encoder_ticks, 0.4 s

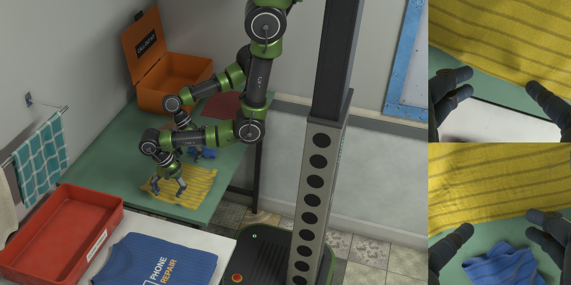R joints -39 19 56 28 -102 47, 391 92 49, 2 0 -100, 99 -16 2, 58, tips 0 -38 145, 12 37 146, -12 37 146. L joints 17 -2 83 -2 -115 -6, 381 308 45, 11 -1 -99, -98 -19 -10, 59, tips 0 39 145, 12 -38 147, -12 -38 146. Torso joints 799. Base. Camera -278 1647 1401, 27 -75 -60, -94 -34 1
1607,2268,2680,2372,891,2579,58,0,-38,145,12,37,146,-12,37,146,2236,2029,2989,2026,738,1976,59,0,39,145,12,-38,147,-12,-38,146,799,0,0,2048

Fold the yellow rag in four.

1578,2313,2568,2322,913,2478,59,0,-38,145,12,37,146,-12,38,147,2196,2068,2908,1961,744,1909,60,0,39,145,12,-38,147,-12,-38,146,799,0,0,2048
